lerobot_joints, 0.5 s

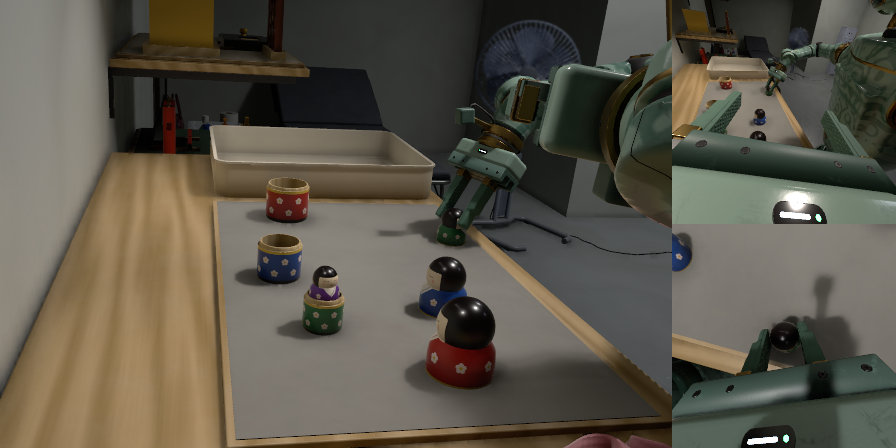R joints 77 80 -75 129 -118 56 -14, 479 -260 53, 39 42 -82, 75 -66 2, 37. L joints 18 57 29 122 -66 96 -79, 378 268 300, 6 -99 -12, -99 -5 -9, 110. Torso joints 198. Camera 464 762 367, 19 -93 -32, -97 -22 7
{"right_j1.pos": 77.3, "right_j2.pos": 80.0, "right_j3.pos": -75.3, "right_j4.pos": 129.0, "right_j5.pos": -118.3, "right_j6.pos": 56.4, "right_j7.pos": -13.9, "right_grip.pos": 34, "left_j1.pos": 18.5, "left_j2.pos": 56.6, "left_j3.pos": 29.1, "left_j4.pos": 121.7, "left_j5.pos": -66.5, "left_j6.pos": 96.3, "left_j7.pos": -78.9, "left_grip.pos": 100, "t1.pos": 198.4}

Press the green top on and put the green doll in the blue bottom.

{"right_j1.pos": 87.5, "right_j2.pos": 66.3, "right_j3.pos": -76.3, "right_j4.pos": 130.1, "right_j5.pos": -125.7, "right_j6.pos": 69.1, "right_j7.pos": -3.7, "right_grip.pos": 25, "left_j1.pos": 18.5, "left_j2.pos": 56.6, "left_j3.pos": 29.1, "left_j4.pos": 121.7, "left_j5.pos": -66.5, "left_j6.pos": 96.3, "left_j7.pos": -78.8, "left_grip.pos": 100, "t1.pos": 198.3}
